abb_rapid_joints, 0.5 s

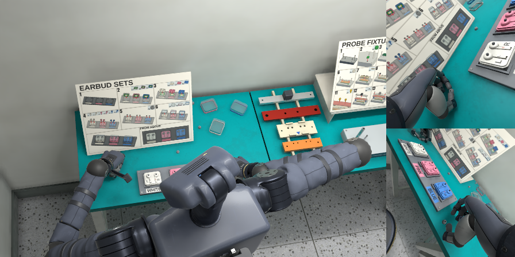R joints 38 84 -96 139 -6 -44 80, 295 -266 25, 0 0 -100, 95 30 0, 13, tips 18 27 106, 17 66 108, 7 43 74, -10 40 66, -22 39 60. L joints 22 35 -44 103 40 -58 1, 491 118 -3, 0 0 -100, -74 67 0, 1, tips 18 -35 105, 18 -57 107, 7 -44 68, -10 -41 61, -22 -40 55. Torso joints 733. Base. Camera -299 273 1659, 44 -26 -86, -39 -92 7
T_ROB_R: MoveAbsJ [37.7,84.3,-96.4,138.6,-6.2,-43.9,80.1], vmax, fine, tool0;
T_ROB_R: g_MoveTo 12.8;
T_ROB_R: Set_thumb [17.6,27.0,106.4];
T_ROB_R: Set_index [17.3,66.4,108.0];
T_ROB_R: Set_middle [6.7,43.1,73.7];
T_ROB_R: Set_ring [-9.9,40.0,65.8];
T_ROB_R: Set_little [-21.6,38.6,59.7];
T_ROB_L: MoveAbsJ [22.3,34.9,-43.6,103.1,40.0,-57.9,0.9], vmax, fine, tool0;
T_ROB_L: g_MoveTo 1.0;
T_ROB_L: Set_thumb [17.5,-34.7,105.4];
T_ROB_L: Set_index [18.5,-57.3,107.3];
T_ROB_L: Set_middle [6.5,-44.1,68.4];
T_ROB_L: Set_ring [-10.3,-41.1,60.8];
T_ROB_L: Set_little [-21.7,-40.3,55.3];
Set_torso [732.8];
Set_base [0.0,0.0,0.0];

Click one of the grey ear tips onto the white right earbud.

T_ROB_R: MoveAbsJ [37.6,84.4,-96.4,138.5,-6.2,-43.7,80.1], vmax, fine, tool0;
T_ROB_R: Set_thumb [17.6,27.1,106.4];
T_ROB_R: Set_index [17.2,66.4,107.9];
T_ROB_R: Set_middle [6.7,43.3,73.4];
T_ROB_R: Set_ring [-10.0,40.1,65.9];
T_ROB_R: Set_little [-21.4,38.6,59.7];
T_ROB_L: MoveAbsJ [24.0,33.9,-44.0,107.9,38.2,-64.6,5.0], vmax, fine, tool0;
T_ROB_L: g_MoveTo 0.0;
T_ROB_L: Set_thumb [17.6,-36.1,104.9];
T_ROB_L: Set_index [18.5,-55.5,106.4];
T_ROB_L: Set_middle [6.5,-44.2,68.4];
T_ROB_L: Set_ring [-10.4,-41.3,60.6];
T_ROB_L: Set_little [-20.7,-40.3,54.5];
